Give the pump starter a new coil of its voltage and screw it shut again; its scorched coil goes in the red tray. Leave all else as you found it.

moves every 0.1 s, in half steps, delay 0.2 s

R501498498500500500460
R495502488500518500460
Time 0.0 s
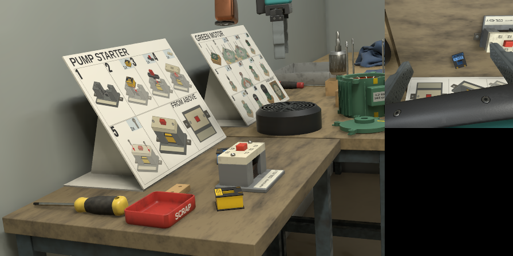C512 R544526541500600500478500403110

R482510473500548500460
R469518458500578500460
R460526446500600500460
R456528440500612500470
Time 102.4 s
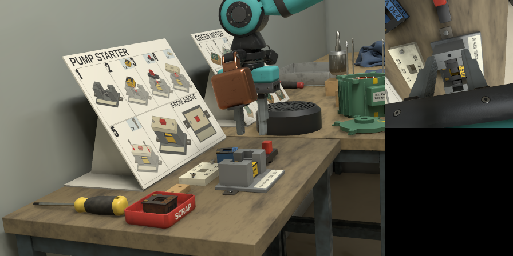C512 R525561524499600499590500457035

R531520551
R516514526
R505504507503500499500
hold
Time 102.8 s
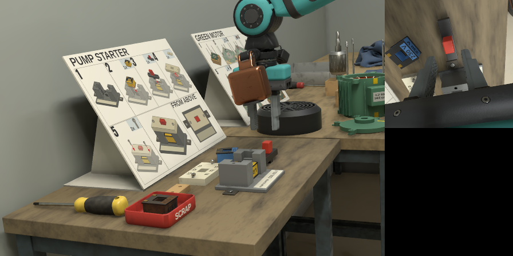C512 R533563537499600499590500457035

R501498498
hold
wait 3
R502498496
hold
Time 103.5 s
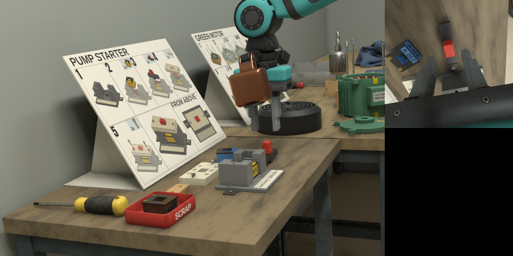C512 R533564538500600500590500457035

hold
hold
R502522501
R502546501500502500500
R502558501
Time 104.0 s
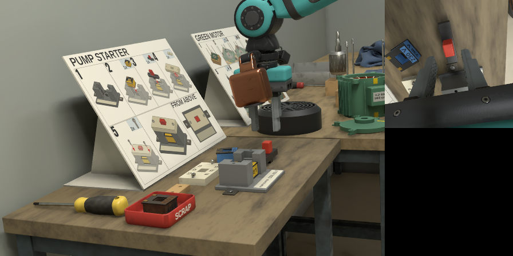C512 R533564537500600500590500457035

R503550499
R503528499
hold
hold
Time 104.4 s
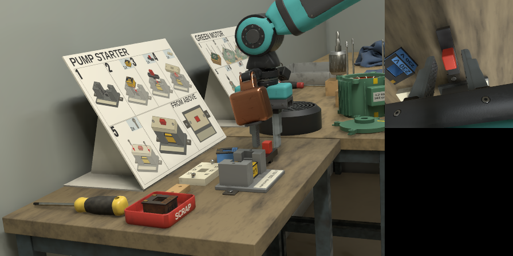C512 R533573538500600500590500456035

R501498498
R501498498500500500473
hold
hold
hold
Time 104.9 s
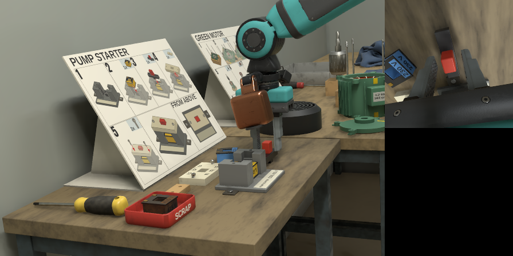C512 R533574538500600500590500456027

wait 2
R501472498
R501446498
R501422498
R501418494
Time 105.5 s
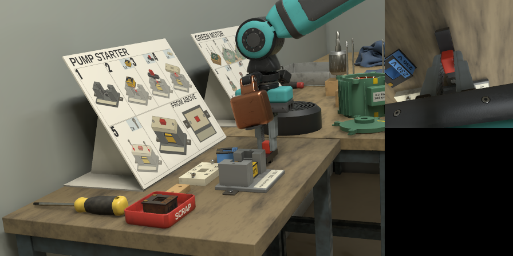C512 R533574538500600500590500456015

R487430471
R470448443
R453470414
R444486396
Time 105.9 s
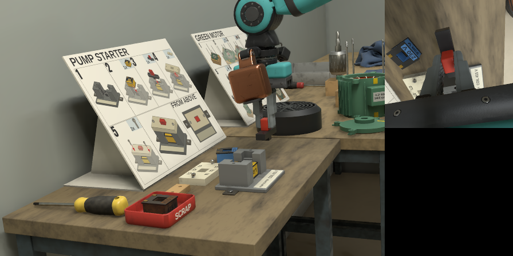C512 R533560536500600500590500456015

R442496388
R444506392499498502500
R460522420
R475536452
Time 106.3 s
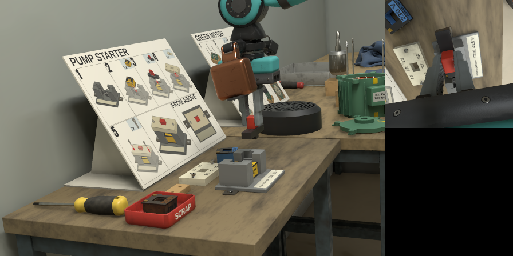C512 R523557519500600500590500456015

R492532480
hold
hold
hold
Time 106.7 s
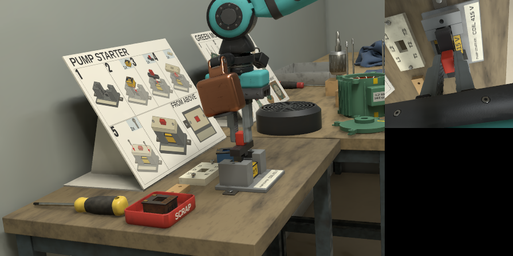C512 R518562509500600500590500456015

hold
R500498500
R500500500
R500502500
R500506500
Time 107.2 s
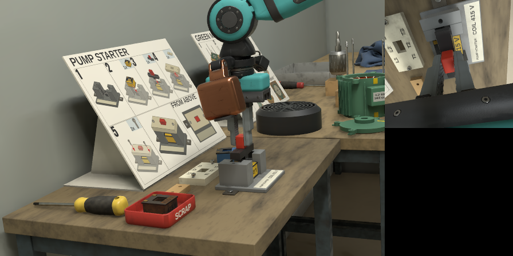C512 R518563508500600500590500456015

R501508498
R503510499
R503508499
R502508501
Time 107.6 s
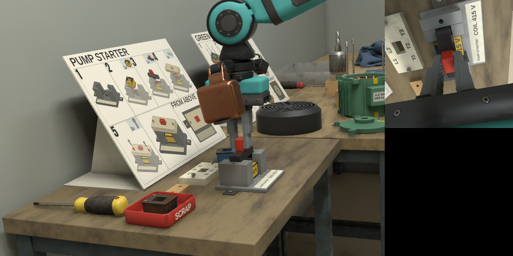C512 R517565508500600500590500456015

R500508500
R500508500
R501506498
R503502499
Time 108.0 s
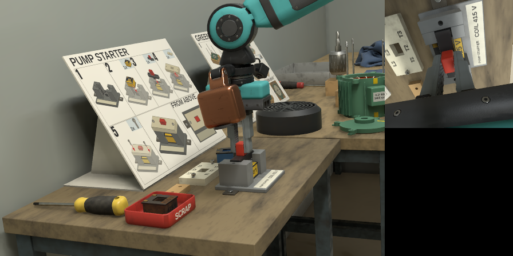C512 R517567508500600500590500456015

hold
hold
R503500499500500500515
hold
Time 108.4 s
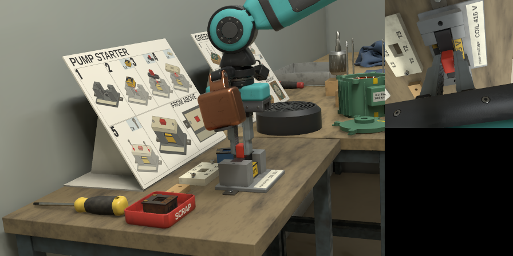C512 R517567508500600500590500456015

hold
hold
R500484500
R500460500
R486444511
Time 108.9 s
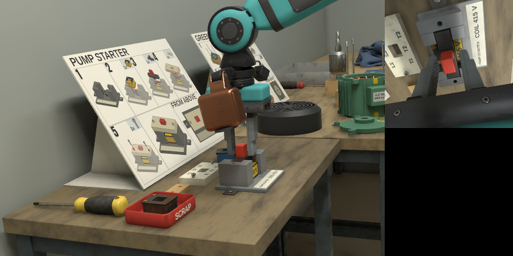C512 R518568508500600500590500456030

R464444527
R438460545
R418480557
R418508557500500500540
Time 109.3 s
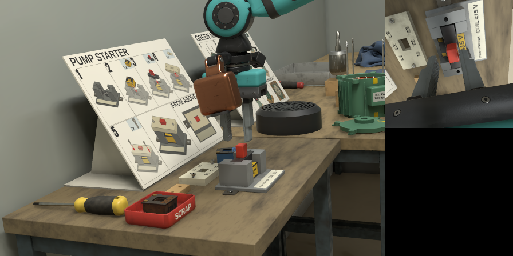C512 R515560510499600500590501456030

R434542548500500500540
R459566529500500500529
R482572513
R496556504
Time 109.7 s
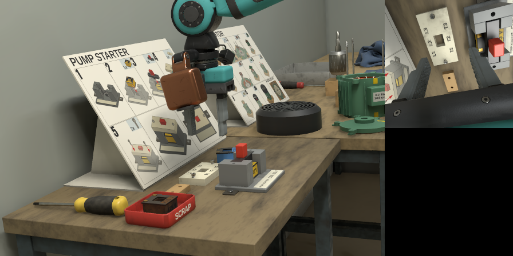C512 R501560520500600500590500457066

hold
R503508499
hold
hold
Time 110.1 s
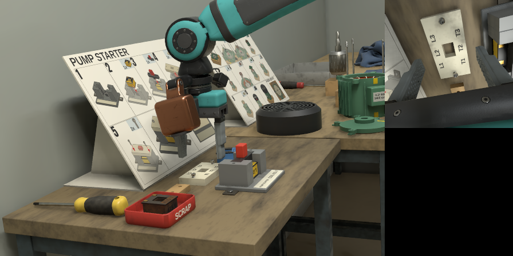C512 R498571521500600500590500456073

hold
R502518501
R502538501
R502548501
R502540501
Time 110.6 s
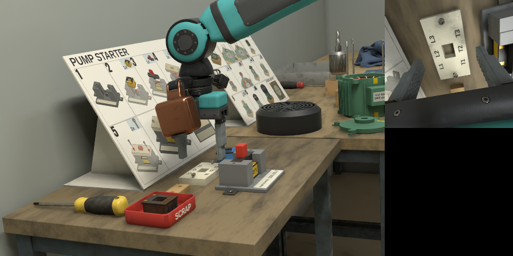C512 R498572521500600500590500456073

R502522501
hold
hold
hold
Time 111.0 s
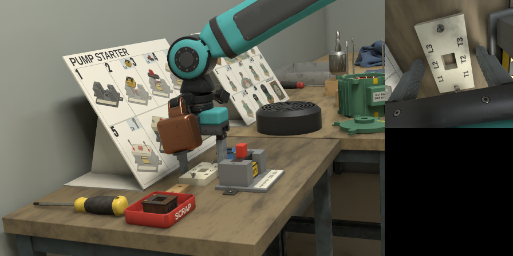C512 R498580522500600500590500456073

R501498498500502500472
hold
hold
hold
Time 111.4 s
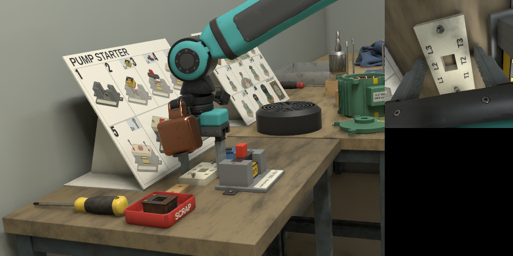C512 R498580522500600500590500456057

hold
hold
R503472499
R503448499
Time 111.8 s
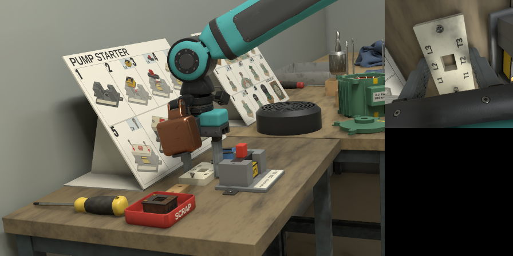C512 R498580522500600500590500456055

R503424499
R500416500
R500414500
R506416496
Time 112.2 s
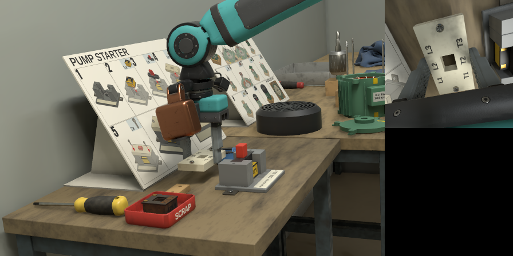C512 R499571522500600500590500456055

R530430479
R558450460
R585472442500498500500
R593490434
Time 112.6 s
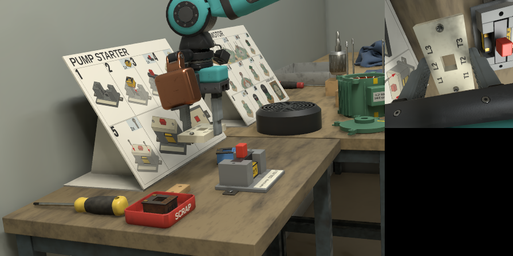C512 R501558520500600500590500456055

R576514446
R551532465
R524530483
R510516494
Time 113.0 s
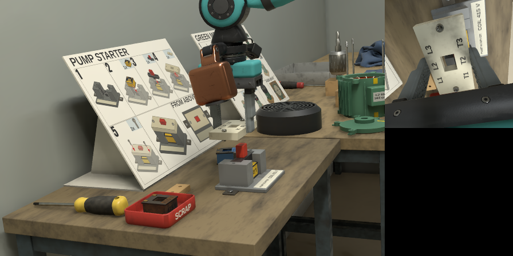C512 R516557510500600500590500456055

hold
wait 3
R503498499
R501502498
R501504498
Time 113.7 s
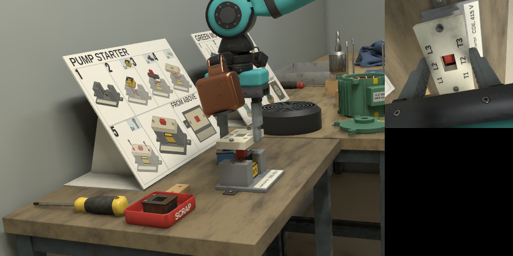C512 R518561509500600500590500456055

R501508498
R503510499
R503510499
R502510501
